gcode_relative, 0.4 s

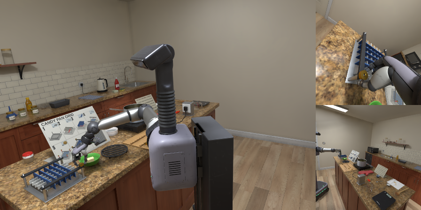R 493 -340 91, 0 0 -100, 94 34 0, 17, tips 14 18 105, 13 57 105, 5 37 60, -8 35 54. Base. Camera 132 734 657, -7 -96 -26, -99 9 -8

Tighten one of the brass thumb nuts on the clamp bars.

G91 G1 X0.0 Y0.0 Z0.0 A0.0 B0.0 C0.0 S4.8
M100 (thumb) -11.1 10.2 -0.1
M100 (index) 11.1 -9.4 -0.3
